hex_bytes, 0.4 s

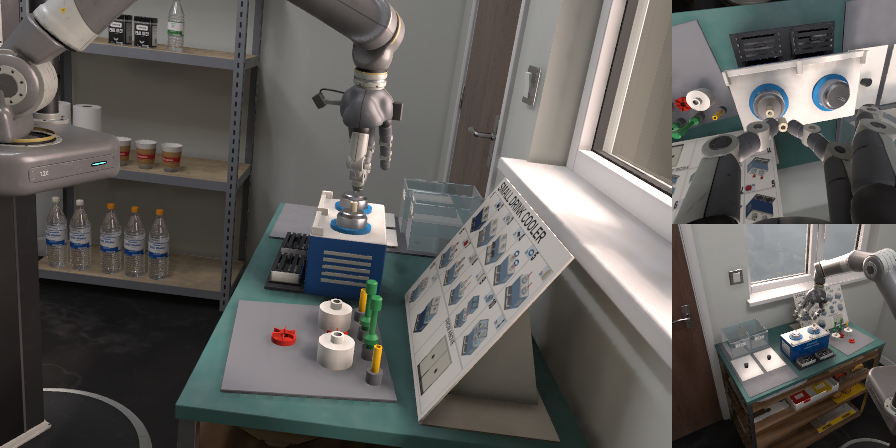R 78 280 1186, 3 99 13, 24 -13 96, 9, tips 0 -19 175, 30 105 172, 0 14 178, -30 100 174. Base. Camera 507, 3 31 95, 99 -11 0

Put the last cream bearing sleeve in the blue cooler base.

91FC829007E780D7E1FFF800800800800800800800800800800800800800800800
